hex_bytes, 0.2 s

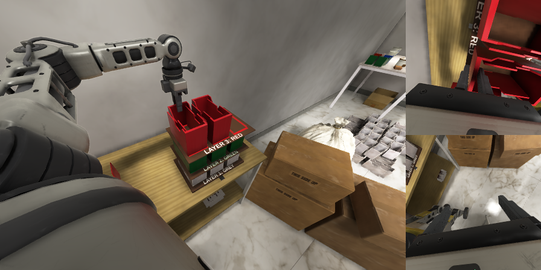R 425 236 -127, 11 92 37, 96 0 -29, 110. L -101 293 480, 1 100 -1, 53 -1 -85, 19. Base. Head 38 43. Camera 641, 0 68 73, 100 0 0

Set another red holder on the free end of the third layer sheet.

8008008008008008000007D28086758018007E4DA8800800800800800
